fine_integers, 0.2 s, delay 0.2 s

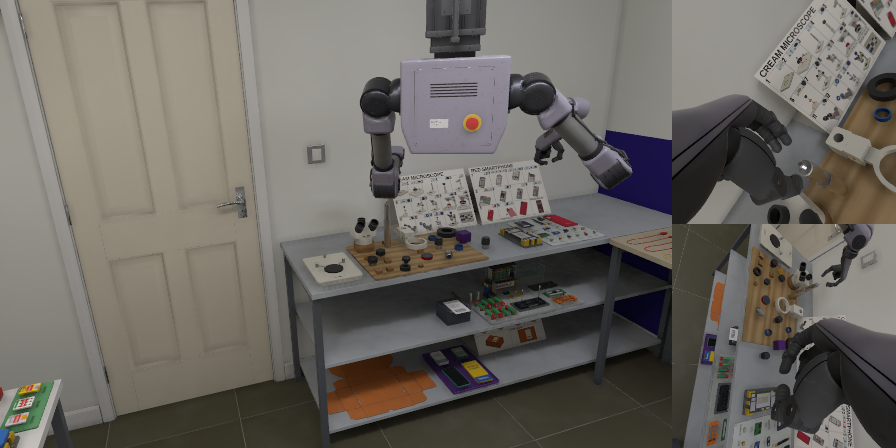R 458 -353 1213, 34 -25 -91, 11 97 -23, 4, tips 15 33 108, 22 60 109, 5 44 74, -11 40 66, -27 38 59. L 600 281 1050, 0 1 -100, -100 -6 0, 38, tips 15 -20 124, 23 -74 125, 5 -74 126, -11 -40 66, -27 -38 60. Base. Camera -1480 -13 1639, 92 23 -33, 23 -97 -5
45824,-35269,121286,908,27591,-3438,405,1541,3293,10847,2209,6029,10916,500,4367,7396,-1129,3984,6566,-2703,3753,5916,60035,28074,104993,-22814,21516,61,3834,1512,-2036,12404,2289,-7368,12515,500,-7373,12555,-1131,-4011,6588,-2706,-3769,5954,0,0,0

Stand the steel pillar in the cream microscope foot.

45794,-35284,121249,908,27604,-3430,417,1512,3229,10851,2229,6076,10908,500,4383,7366,-1154,4003,6517,-2700,3769,5852,60630,27837,105108,-22397,21978,-72,3845,1520,-2025,12405,2314,-7370,12513,500,-7377,12552,-1139,-4010,6597,-2735,-3782,5946,7,6,0
